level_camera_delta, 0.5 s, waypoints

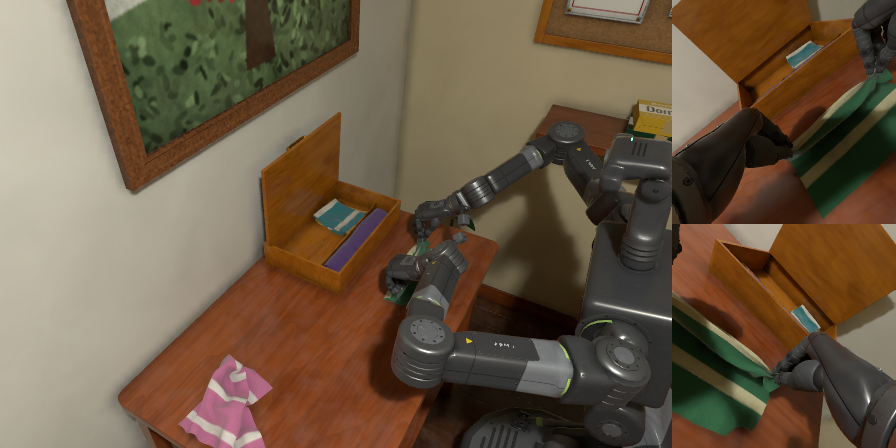R 255 927 1114, -12 99 7, -94 -14 31, 0, tips 14 40 126, 24 50 125, 3 50 127, -13 47 122, -28 49 109. L 176 922 912, -1 99 15, 78 10 -62, 0, tips 15 -43 125, 20 -55 127, 4 -51 126, -13 -47 121, -28 -49 109. Camera 982, 0 62 78, 100 0 0

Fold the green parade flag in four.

R488461509505498502500t504527489i496487495m502491495r500501500l500500500 L474452516506501500500t503475490i499516494m501506497r500500500l500500500
